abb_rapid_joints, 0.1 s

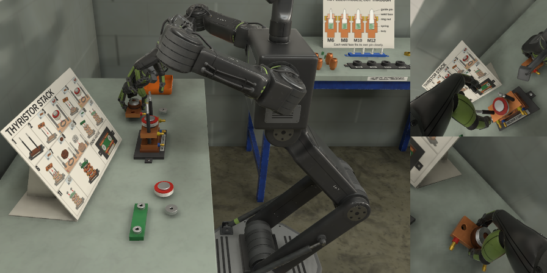R joints 100 49 -114 113 -130 62 -104, 514 -209 38, 0 -9 -100, 100 2 0, 47, tips 15 15 125, 23 78 126, 6 77 125, -11 43 56, -22 42 51. L joints 118 17 -96 112 79 -91 91, 431 8 213, 0 13 -99, -100 1 0, 67, tips 15 -6 124, 24 -87 125, 6 -88 126, -10 -40 66, -21 -39 59. Torso joints 359. Base. Camera 290 1220 755, -3 -86 -51, -100 3 2
T_ROB_R: MoveAbsJ [99.9,48.8,-114.5,112.8,-130.0,62.4,-104.3], vmax, fine, tool0;
T_ROB_R: g_MoveTo 47.4;
T_ROB_R: Set_thumb [14.8,15.1,124.6];
T_ROB_R: Set_index [23.2,77.7,125.6];
T_ROB_R: Set_middle [5.8,77.3,125.4];
T_ROB_R: Set_ring [-10.5,42.5,56.1];
T_ROB_R: Set_little [-22.2,42.0,50.8];
T_ROB_L: MoveAbsJ [117.9,16.7,-96.3,111.8,78.7,-90.7,91.0], vmax, fine, tool0;
T_ROB_L: g_MoveTo 67.0;
T_ROB_L: Set_thumb [15.1,-5.6,124.1];
T_ROB_L: Set_index [23.7,-87.3,125.4];
T_ROB_L: Set_middle [6.4,-87.9,125.5];
T_ROB_L: Set_ring [-9.6,-40.0,65.7];
T_ROB_L: Set_little [-21.4,-39.1,59.4];
Set_torso [358.8];
Set_base [0.0,0.0,0.0];

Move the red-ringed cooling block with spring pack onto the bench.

T_ROB_R: MoveAbsJ [99.9,48.7,-114.4,112.7,-130.0,62.5,-104.4], vmax, fine, tool0;
T_ROB_R: g_MoveTo 32.9;
T_ROB_R: Set_thumb [17.6,58.0,109.6];
T_ROB_R: Set_index [21.8,53.4,120.1];
T_ROB_R: Set_middle [5.4,55.1,117.9];
T_ROB_R: Set_ring [-10.7,42.7,56.0];
T_ROB_R: Set_little [-21.6,41.5,51.1];
T_ROB_L: MoveAbsJ [117.4,16.6,-96.7,112.1,78.1,-90.6,91.6], vmax, fine, tool0;
T_ROB_L: g_MoveTo 66.7;
T_ROB_L: Set_thumb [15.2,-5.8,124.1];
T_ROB_L: Set_index [23.7,-87.1,125.4];
T_ROB_L: Set_middle [6.4,-88.4,126.0];
T_ROB_L: Set_ring [-9.7,-40.0,65.6];
T_ROB_L: Set_little [-21.2,-39.3,58.9];
